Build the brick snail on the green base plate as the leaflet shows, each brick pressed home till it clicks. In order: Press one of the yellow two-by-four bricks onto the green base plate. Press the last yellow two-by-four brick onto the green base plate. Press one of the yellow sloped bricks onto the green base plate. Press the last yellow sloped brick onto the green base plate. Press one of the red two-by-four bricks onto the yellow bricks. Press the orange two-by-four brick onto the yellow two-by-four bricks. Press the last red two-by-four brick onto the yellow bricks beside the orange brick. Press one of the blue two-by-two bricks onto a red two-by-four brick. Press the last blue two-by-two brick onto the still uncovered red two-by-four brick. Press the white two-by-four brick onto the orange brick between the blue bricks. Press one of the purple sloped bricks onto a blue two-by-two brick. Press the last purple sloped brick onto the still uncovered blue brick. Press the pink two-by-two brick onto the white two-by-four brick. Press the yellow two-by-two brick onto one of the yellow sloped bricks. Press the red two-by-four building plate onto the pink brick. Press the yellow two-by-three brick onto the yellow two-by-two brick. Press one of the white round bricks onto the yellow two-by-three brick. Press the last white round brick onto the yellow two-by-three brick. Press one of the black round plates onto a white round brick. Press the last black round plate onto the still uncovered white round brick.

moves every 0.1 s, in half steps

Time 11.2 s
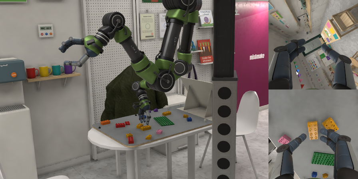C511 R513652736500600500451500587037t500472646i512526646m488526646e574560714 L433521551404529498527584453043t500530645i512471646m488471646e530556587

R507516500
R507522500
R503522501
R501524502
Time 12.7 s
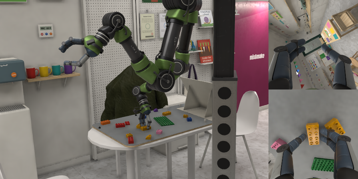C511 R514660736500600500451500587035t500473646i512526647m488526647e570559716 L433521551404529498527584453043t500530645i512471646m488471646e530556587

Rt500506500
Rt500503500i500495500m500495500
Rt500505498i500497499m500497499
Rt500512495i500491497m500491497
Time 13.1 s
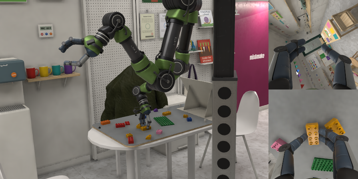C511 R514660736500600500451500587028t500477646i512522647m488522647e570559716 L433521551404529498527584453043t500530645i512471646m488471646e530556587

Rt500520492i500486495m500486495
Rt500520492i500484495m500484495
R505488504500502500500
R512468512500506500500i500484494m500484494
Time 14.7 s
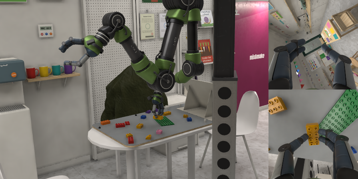C511 R538649758502600501564498577026t500479644i512521646m488521646e588561702 L433521551404529498527584453043t500530645i512471646m488471646e530556587

R558500549503584498500
R556504550503584498500
R552510543502578499500
R542516538502568499500
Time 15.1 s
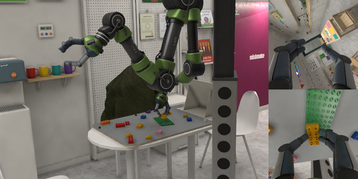C511 R546649766503600500592497540026t500479644i512521646m488521646e589560698 L433521551404529498527584453043t500530645i512471646m488471646e530556587

R530516526502552499500
hold
hold
hold
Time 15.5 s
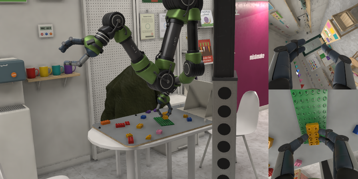C511 R549651768503600500597497523026t500479644i512521646m488521646e588560697 L433521551404529498527584453043t500530645i512471646m488471646e530556587

hold
R503506501502500499500
R503512501502500496500
R503522501
R503526501
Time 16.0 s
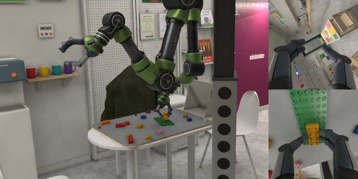C511 R549653768505600501597495523026t500479644i512521646m488521646e588560698 L433521551404529498527584453043t500530645i512471646m488471646e530556587

R503526501
R503520501
R502516499
R502514499
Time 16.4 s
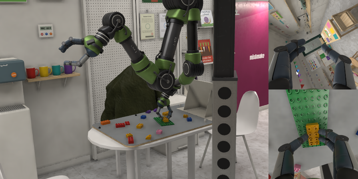C511 R549657769505600501597495523026t500479644i512521646m488521646e588560699 L433521551404529498527584453043t500530645i512471646m488471646e530556587

R502516499t500518493i500484494m500484494
R502518499
R502522499
R503530498t500517494i500483494m500483494
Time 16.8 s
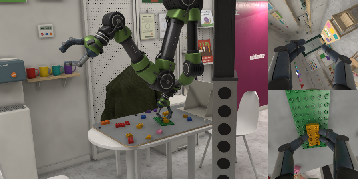C511 R549658768505600502597495523025t500480644i512522646m488522646e587560700 L433521550404529498527584453043t500530645i512471646m488471646e530556588

R503536498t500518493i500484495m500484495
R505540497
R505540497
R505528497
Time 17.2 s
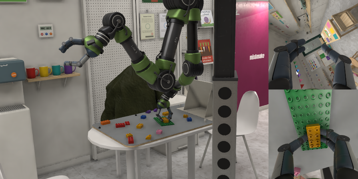C511 R549660768505600502597495523025t500480642i512523645m488523645e587560701 L433522550404529498527584453043t500530645i512471646m488471646e530556588

R503510498
R504494500
R504490500
hold
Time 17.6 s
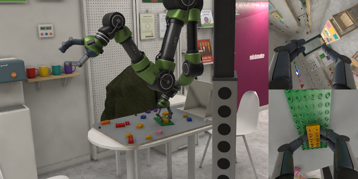C511 R549659768505600502597495523026t500480643i512523646m488523646e587561700 L433522551404529498527584453043t500530645i512471646m488471646e530557587

R502494499
hold
hold
hold
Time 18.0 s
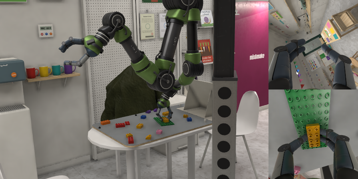C511 R549659768505600502597495523026t500480643i512522646m488523646e588561700 L433521551404529498527584453043t500530645i512471646m488471646e529556587

hold
R501504502
R500506500501500502500
hold
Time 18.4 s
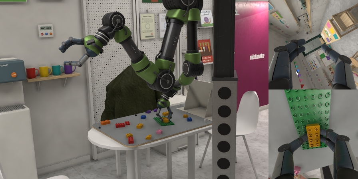C511 R549659768505600502597495523026t500480643i512522646m488523646e587560700 L433521551404529498527584453043t500530645i512471646m488471646e530556587

R500502500
hold
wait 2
Rt500514496i500488497m500488497
Rt500505499i500496499m500496499
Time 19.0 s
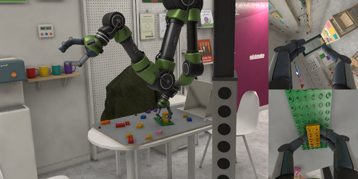C511 R549659768505600502597495523027t500479644i512523646m488523646e587560700 L433521551404529498527584453043t500530645i512471646m488471646e530556587

Rt500499500i500501500m500501500
Rt500498500i500502500m500502500
Rt500497500i500503500m500503500
Rt500496500i500503500m500504500
Ri500503500m500503500
Rt500497500
Rt500496501i500502500m500502500
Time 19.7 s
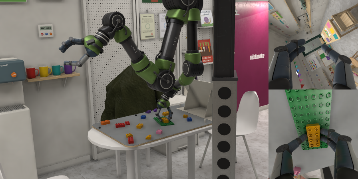C511 R549660768505600502597495523038t500473644i512528646m488528646e587560700 L433521551404529498527584453043t500530645i512471646m488471646e530556587

hold
Rt500497501
R503492501t500498501i500501500
R503486501
hold
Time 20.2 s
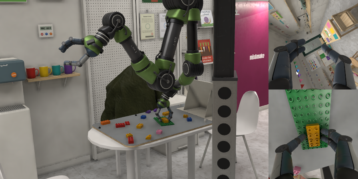C511 R549659768505600502597495523042t500470645i512529646m488529646e588560700 L433521551404529498527584453043t500530645i512471646m488471646e530556587

hold
hold
hold
Rt500504500i500496500m500496500
Rt500512500i500488500m500488500
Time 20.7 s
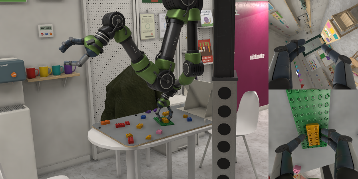C511 R549658768505600502597495523041t500470646i512529646m488529646e588560699 L433521551404529498527584453043t500530645i512471646m488471646e530556587

Rt500505499i500496500m500497500
Rt500502500i500498500m500498500
Rt500504499i500497499m500498499
Rt500512497i500491498m500491498
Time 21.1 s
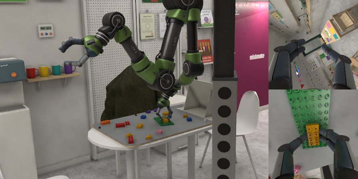C511 R549658768505600502597495523029t500477645i512523647m488523646e588560699 L433521551404529498527584453043t500530645i512471646m488471646e530556587

Rt500519493i500485496m500485496
Rt500520492i500483495m500484495
R502498499m500484495
R502492499
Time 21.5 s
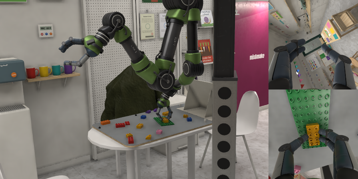C511 R549658768505600502597495523026t500479645i512522647m488522646e588560699 L433521551404529498527584453043t500530645i512471646m488471646e530556587

R502486499
R503486501
hold
hold
